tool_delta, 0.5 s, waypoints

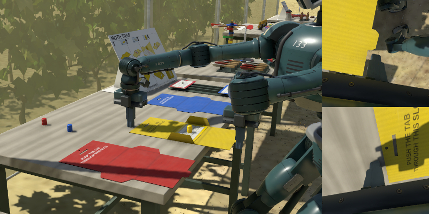R -98 491 1345, 1 100 1, 92 0 -40, 0. L 263 498 1185, 0 100 1, 92 0 -39, 0. Base. Camera 503, 1 30 95, 100 -2 0

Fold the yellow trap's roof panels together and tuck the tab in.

R495516495500499498500 L502486494500500499500 B500500500
